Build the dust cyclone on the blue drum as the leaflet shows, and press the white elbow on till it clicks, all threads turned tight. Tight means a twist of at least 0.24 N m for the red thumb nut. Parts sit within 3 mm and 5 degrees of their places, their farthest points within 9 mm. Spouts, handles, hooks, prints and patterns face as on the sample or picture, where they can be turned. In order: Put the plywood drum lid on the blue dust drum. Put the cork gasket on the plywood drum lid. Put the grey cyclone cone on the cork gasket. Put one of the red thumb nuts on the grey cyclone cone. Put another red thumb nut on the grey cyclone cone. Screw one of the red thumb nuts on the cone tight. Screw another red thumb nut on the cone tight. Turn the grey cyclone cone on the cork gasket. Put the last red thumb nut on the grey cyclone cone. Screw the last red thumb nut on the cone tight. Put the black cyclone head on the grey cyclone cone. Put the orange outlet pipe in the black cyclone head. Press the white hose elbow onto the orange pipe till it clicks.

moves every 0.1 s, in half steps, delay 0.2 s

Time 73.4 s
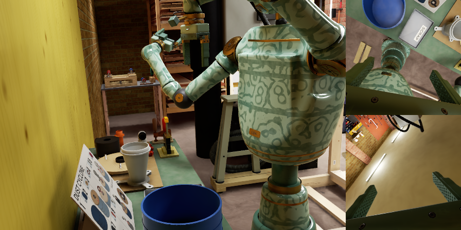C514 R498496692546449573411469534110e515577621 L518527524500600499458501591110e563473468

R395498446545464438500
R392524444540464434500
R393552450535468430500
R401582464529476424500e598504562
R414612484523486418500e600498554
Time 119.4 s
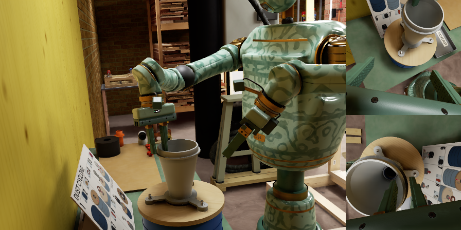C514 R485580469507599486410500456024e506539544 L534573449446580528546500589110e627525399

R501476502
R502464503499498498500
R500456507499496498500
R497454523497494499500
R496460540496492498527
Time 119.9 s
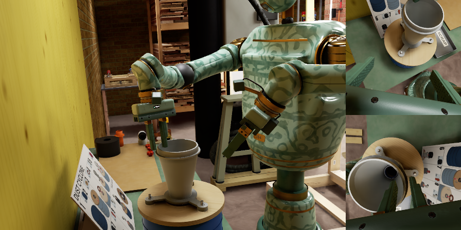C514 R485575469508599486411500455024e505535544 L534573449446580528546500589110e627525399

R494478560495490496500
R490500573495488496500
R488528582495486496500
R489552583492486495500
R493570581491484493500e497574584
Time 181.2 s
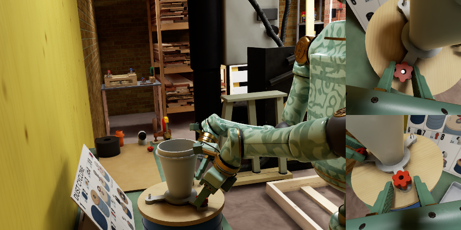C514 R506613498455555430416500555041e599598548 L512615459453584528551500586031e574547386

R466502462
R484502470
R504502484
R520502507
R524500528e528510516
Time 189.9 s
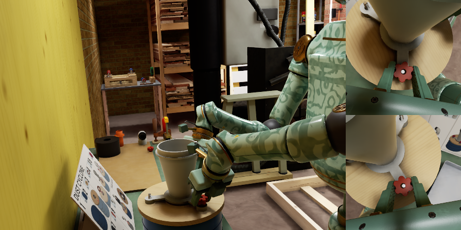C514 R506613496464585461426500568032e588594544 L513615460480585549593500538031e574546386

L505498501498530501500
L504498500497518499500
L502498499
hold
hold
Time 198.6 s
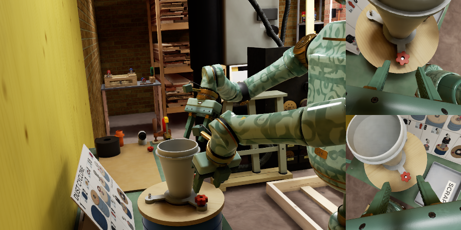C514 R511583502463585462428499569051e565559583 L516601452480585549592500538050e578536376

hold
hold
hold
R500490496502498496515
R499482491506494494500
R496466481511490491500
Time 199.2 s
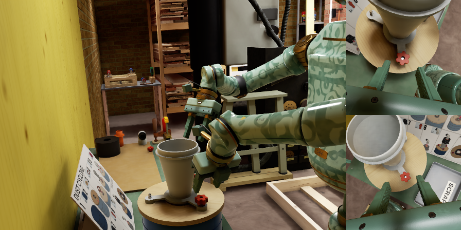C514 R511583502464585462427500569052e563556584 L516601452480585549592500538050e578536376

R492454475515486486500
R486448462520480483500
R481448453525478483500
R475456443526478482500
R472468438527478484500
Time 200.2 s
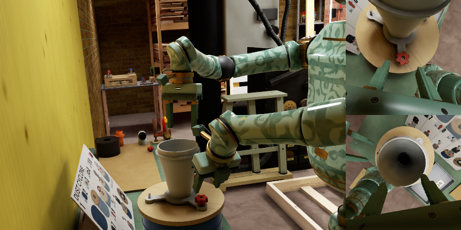C514 R501568479497600492409501542066e542531539 L516601452480585549592500538050e577536376

R495518491508494498500
R499512498
R502504499501500502500
hold
hold
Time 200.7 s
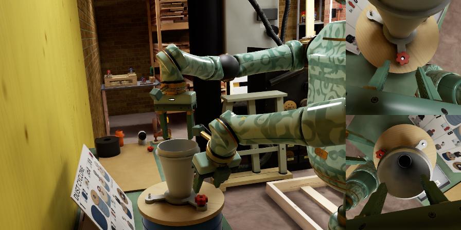C514 R499573475501600500407501536066e543531531 L516601452480585549592500538050e578536376

hold
R500500500
R498504501
R498510501
R498518501
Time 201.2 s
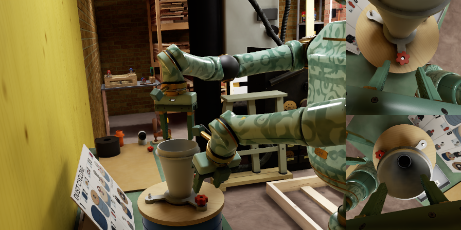C514 R499573476500600500407500536066e543531531 L516601452480585549592500538050e578536376

R498524501501500502500
R498526501
R500522500
R500514500
R501510502
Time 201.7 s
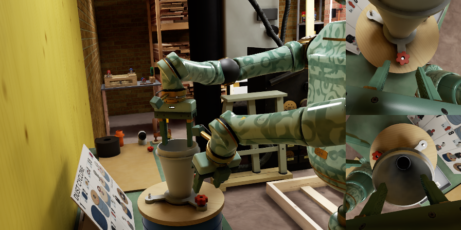C514 R498579476499600501407499536066e544535531 L516601452480585549592500538050e578536376

R503506501500500500528
hold
R500500500
R500500500
hold
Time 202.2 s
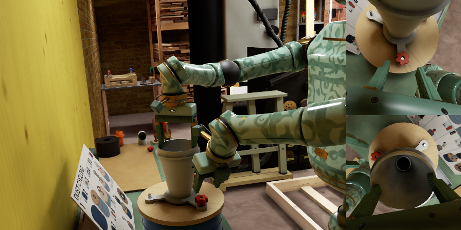C514 R498581476499600501407499536091e544536531 L516601452480585549592500538050e578536376

hold
R500498500
R500496500
R500494500500506500500
R500494500500520500500
R501492502500534500500
R503492501500546500500
R503492501500556500500 L503498501
R501492502500564500500
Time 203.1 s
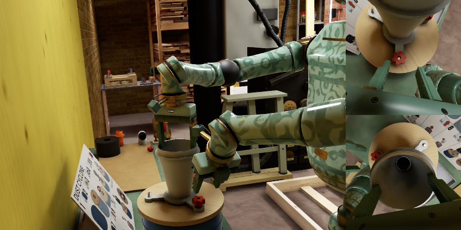C514 R498581476499600501414499551091e543535531 L516601452480585549592500538050e578536376

R500492500500570500500
R501492502500576500500
R503492501500580500500
R501492502500580500500
R501492502500580500500
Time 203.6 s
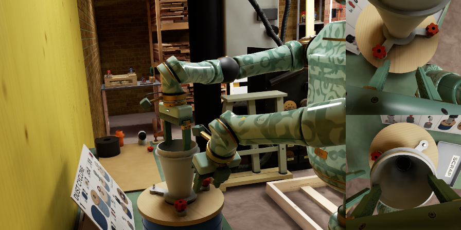C514 R498581476500600501462499592091e543532532 L516601452480585549592500538050e578536376

R501492502500580500500
R501492502500576500500
R501492502500572500500
R502492503500566500500
R503492501500558500500
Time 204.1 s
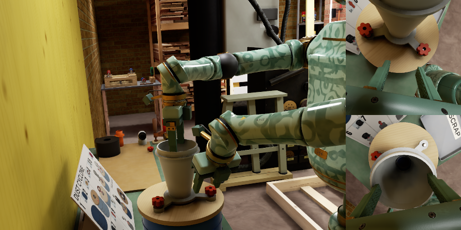C514 R498581476500600501534500594091e543528533 L516601452480585549592500538050e578536376

R503492501500548500500
R503492501501538502500
R503494501500526500500
R501496502
R501498502500502500490
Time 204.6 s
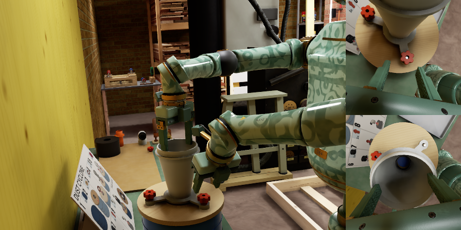C514 R498581476499600501573500568091e542526533 L516601452480585549592500538050e578536376

R501500502500500500490
R501500502500500500490
hold
R502500503500500500490
R503500501500500500483
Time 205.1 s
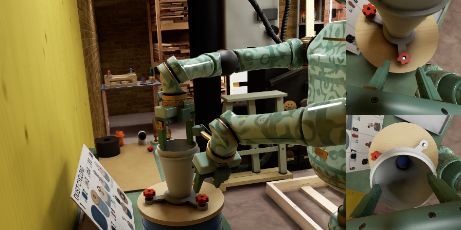C514 R498581476499600501575500566081e542526533 L516601452480585549592500538050e578536376

hold
hold
hold
hold
hold
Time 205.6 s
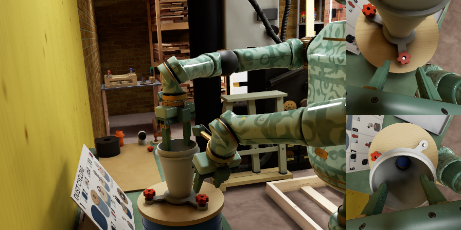C514 R498581476499600501575500566064e542526533 L516601452480585549592500538050e578536376

hold
R504496500
R507494500
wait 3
R500488500 L508494493500496500540
R500474500500498500500 L519486484501494502540
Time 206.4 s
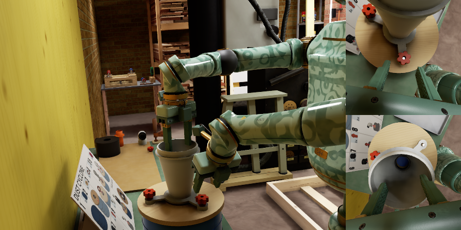C514 R499580476499600501575500566064e542526534 L516601452480585549592500538050e578536376

R501462502500490500500 L533472469503488501540
R496458505501482502500 L547462453503484501519
R483456515502470503500 L558452442504480502500
R471460525502458503487 L566446435504478502500e580460427
R456474543503446505500 L568444431504476502500
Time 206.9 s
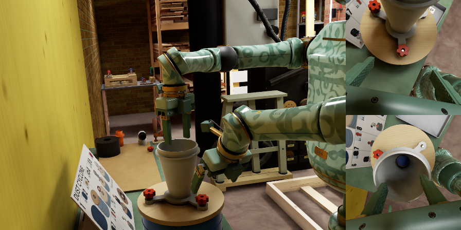C514 R498573477499600501568500573064e542522534 L524595444474584548588500547110e588531364

R450488560502438508500 L570444430505476501500
R461498575502434508500 L569446433505476501500
R479498582502432508500e499528573 L564448436504476502500
R498500585501434506500e507532589 L556454445501480502500
R512504586500434507500 L546464456501486502500
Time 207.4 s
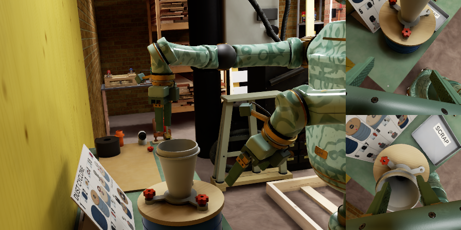C514 R488568491493600501522500598051e542524543 L541580426461581544575500566110e613523348

R522514580500434507500 L531476470502490499500
R528528574500434507500 L519484481502494499500
R534542564499434505500 L509492492
R537552555496434505500
R539558546496434505500
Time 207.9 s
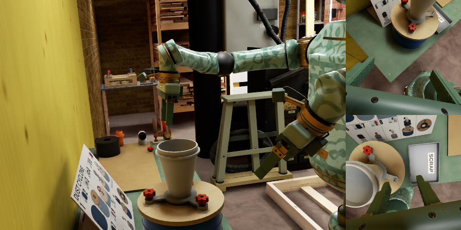C514 R492572512487599495463500593051e548535568 L550573418456580541568500573110e626522345

R541564541496434505500 L500500500
R541568534496434505500
R542570531495434503500
R543570528495434503500
R540566527495436503500
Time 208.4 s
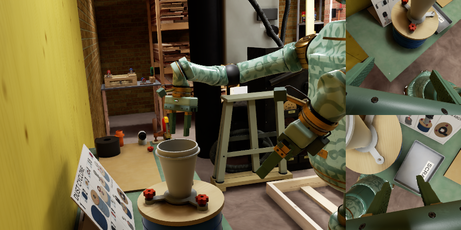C514 R502588523489598484416500555051e559548583 L550573418456580541568500573110e626522345

R535556523495446503500
R527546519494456501500
R520532514496470500500
R512518509498482501500
R507508503500492500500
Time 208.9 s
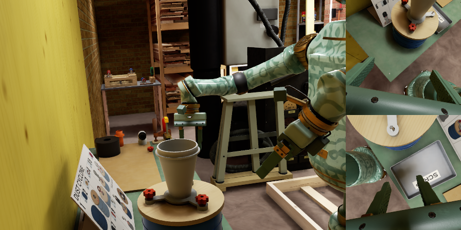C514 R511603529498597476400500509051e568555589 L550573418456580541568500573110e626522345

R503502501
hold
hold
hold
B501496500
B503490500
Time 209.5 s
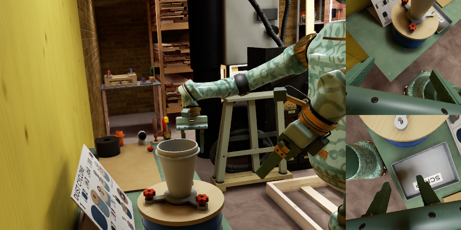C514 R512605529499597475400500504051e568556590 L550573418456580541568500573110e626522345

B505482500
B507474500
B509467500
B511460500
B513454500
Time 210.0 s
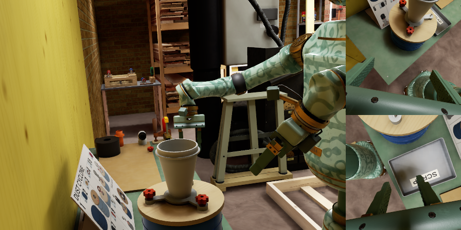C514 R509605537499597475400500504051e564555599 L547573425456580541568500573110e622522355

B514448500
B515443499
B517439499
B518436500
B519433500
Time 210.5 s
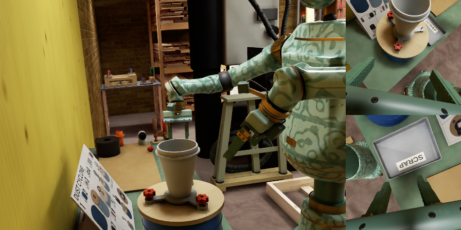C514 R497605563499597475400500504051e552555626 L535573451456580541568500573110e609522381

B519430500
B519429500
B519429500
B520429499
B519431499
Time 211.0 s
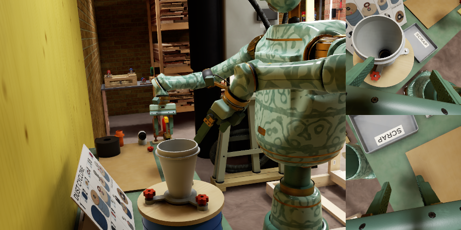C514 R482605597499597475400500504051e536555660 L519573485456580541568500573110e594522416

B518433500
B517436500
B517440500
B516445500
B514450500
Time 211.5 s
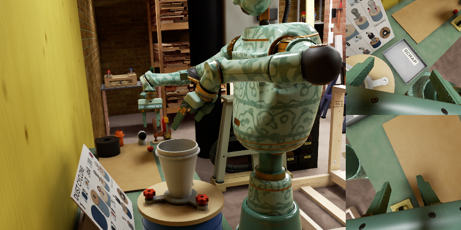C514 R467605631499597475400500504051e521555693 L504573519456580541568500573110e579522449

B512456500
B510462499
B508469499
B506477500
B504484500
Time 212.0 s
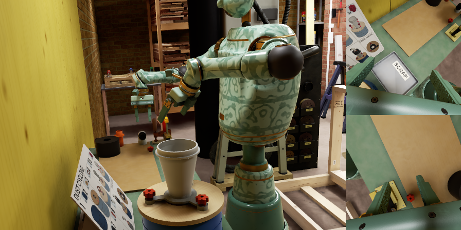C514 R457605654499597475400500504051e512555714 L494573542456580541568500573110e569522470

B502492500
hold
hold
hold
hold
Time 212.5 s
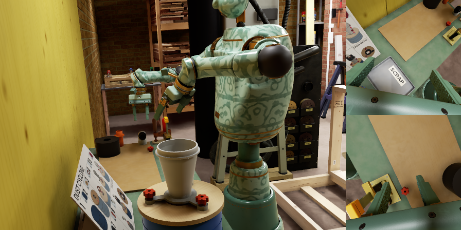C514 R454605659499597475400500504051e510555718 L492573547456580541568500573110e567522473

hold
hold
hold
R503506505500494500500
R503516512498486501500
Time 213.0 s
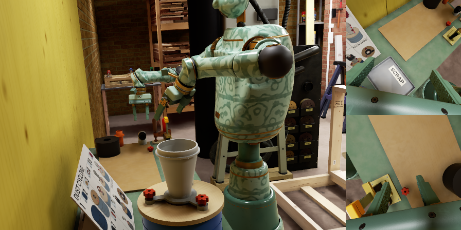C514 R454605659499597475400500504051e510555718 L492573547456580541568500573110e567522473

R505532525497474499500
R509546534496462500500
R513560541496450500500
R514570547496444500500
R515574549495440499500
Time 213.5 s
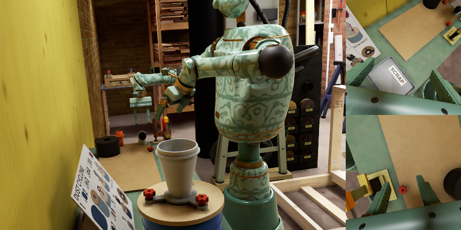C514 R456613664505596474402500482051e513559719 L492573546456580541568500573110e567522473

R515576549495440499500
R518576545495442499500
R518570541496444498500
R517560532497452499500
R512548521498462501500
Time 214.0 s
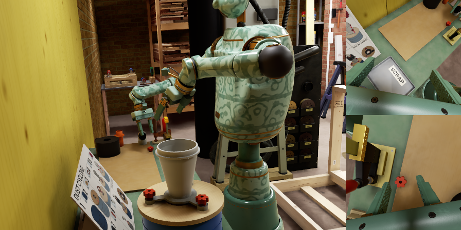C514 R460633677522595476425500434051e514566714 L492573546456580541568500573110e567522473

R509534511500476500500
R506520506500486500500
R502508503500492500500
R501502502
hold
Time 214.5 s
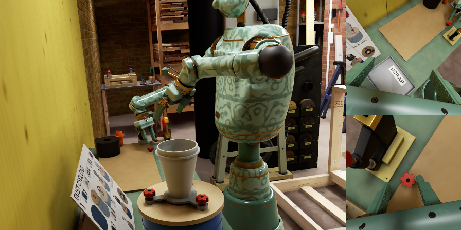C514 R462643681528594481444500417051e513569710 L492573546456580541568500573110e567522473

hold
R493508497
R487516494
R489526490
R498534489
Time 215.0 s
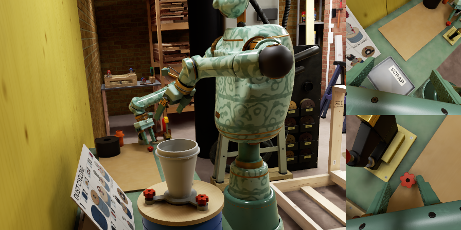C514 R461645680529594481445500417051e512569707 L492573547456580541568500573110e567522473

R505534492
R507528496501500502500
R507518496
R505510497
R502504499
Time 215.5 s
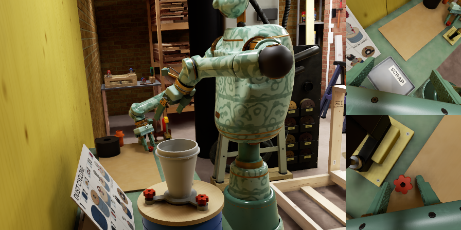C514 R462652678528594481445500417051e511572702 L492573547456580541568500573110e567522473

hold
hold
R500498500500500500477
hold
hold
hold
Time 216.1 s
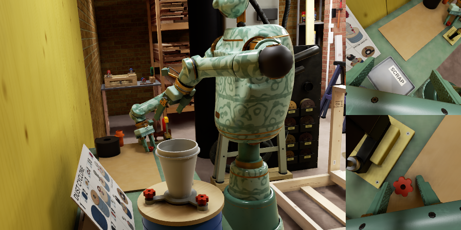C514 R462653678528594481445500417036e511572702 L492573546456580541568500573110e567522473

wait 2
R500490500
R501476497500502500500
R497452488500514500500
R495434475500528500500
R489420458499540498500
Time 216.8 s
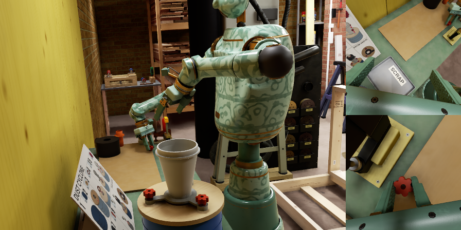C514 R462650678528594481444500417032e512571705 L492573546456580541568500573110e567522473

R487416443499546498500
R483414433499548498500
R481416430499548498500
R480418428499548498500
R482418427499548498500
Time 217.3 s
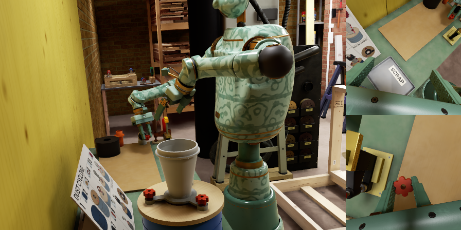C514 R458629664518594472417500444032e512565712 L492573546456580541568500573110e567522473

R483422429499546498500
R481426434499544498500
R485438444500538500500
R488450456500530500500
R493466469499520498500
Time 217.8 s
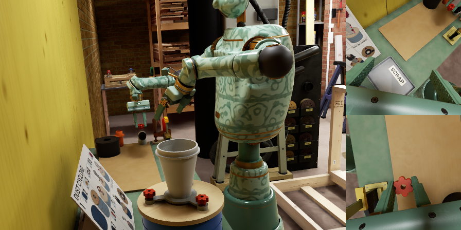C514 R453608646506594467401500483032e506560709 L492573546456580541568500573110e567522473

R496480481499512498500
R498490492498506501500
hold
hold
hold
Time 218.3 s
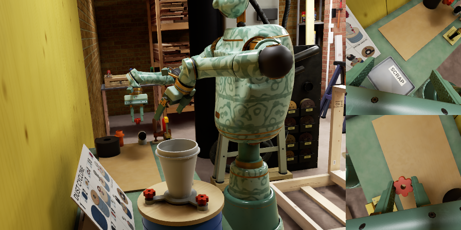C514 R451602640501594466400500497032e504558708 L492573546456580541568500573110e567522473

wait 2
B500501500
B499504500
B498507500
B497511500
B496516500
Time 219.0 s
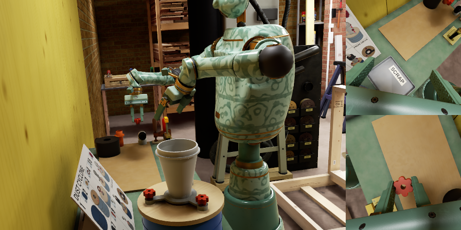C514 R452602639501594466400500497032e504558707 L492573545456580541568500573110e568522472

B494520500
B493523500
B493527500
B492530500
B491533500
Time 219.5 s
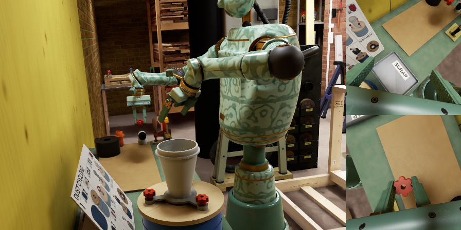C514 R457602629501594466400500497032e509558696 L497573535456580541568500573110e573522462

B490536500
B489540500
B488542501
B488544501
B487546500
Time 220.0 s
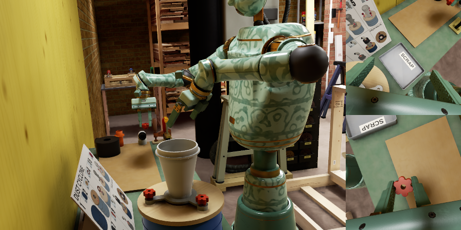C514 R465602610501594466400500497032e517558678 L505573516456580541568500573110e581522443

B487548500
B486550500
B486551500
B486551500
B486551501
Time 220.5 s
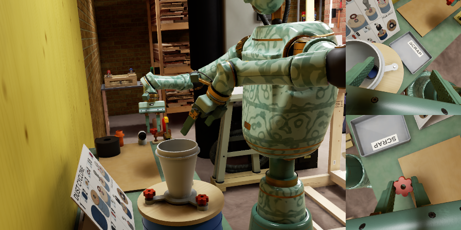C514 R476602586501594466400500497032e528558654 L516573492456580541568500573110e592522419

B486552500
B486552500
B486551500
B486550501
B486549500
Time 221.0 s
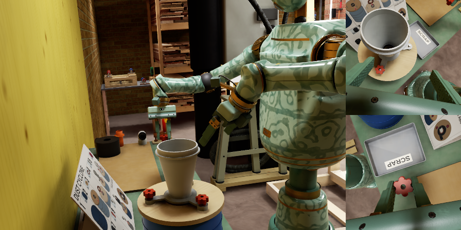C514 R488602560501594466400500497032e540558628 L528573466456580541568500573110e604522393

B486548500
B487546500
B488544501
B489542500
B489539500
